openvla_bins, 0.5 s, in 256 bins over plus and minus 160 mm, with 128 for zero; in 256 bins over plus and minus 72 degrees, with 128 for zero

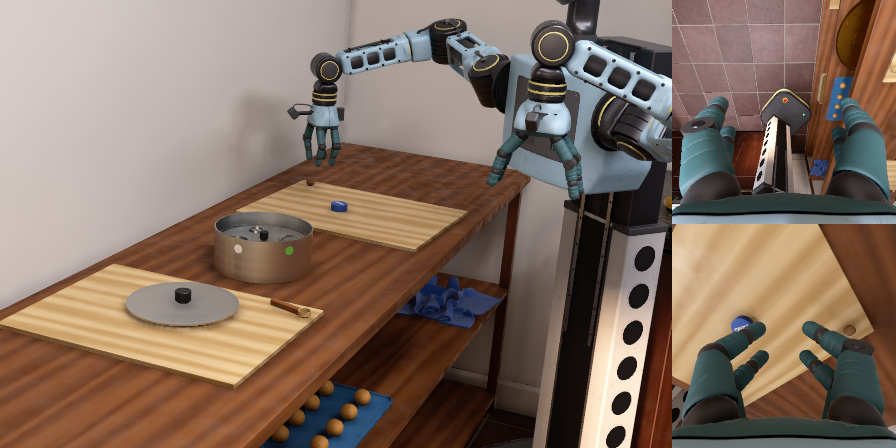R -38 -163 2582, -7 95 31, -40 -31 86, 37, tips 18 -26 131, 19 27 131, -19 26 131, -19 -26 131. L 319 -67 1682, -6 95 31, -91 -18 37, 112, tips 19 66 131, 19 -66 131, -19 -66 131, -19 66 131. Base. Camera 1536, 6 -95 -30

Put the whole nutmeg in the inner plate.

123 132 177 130 99 118 84 128 128 128 128 128 128 128 128 128 128 128 128 128 128 128 128 128 128 255 128 128 128 128 128 128 128 128 128 128 128 128 128 128 128
